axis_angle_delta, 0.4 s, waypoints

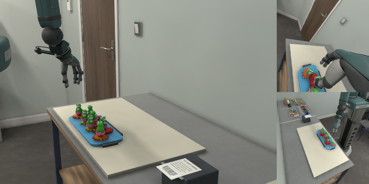R 368 321 196, 0 0 -100, 72 70 0, 50, tips 15 14 124, 24 79 125, 6 79 125. Base. Camera 212 -945 503, 32 91 -27, 94 -34 0

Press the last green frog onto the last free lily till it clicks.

done
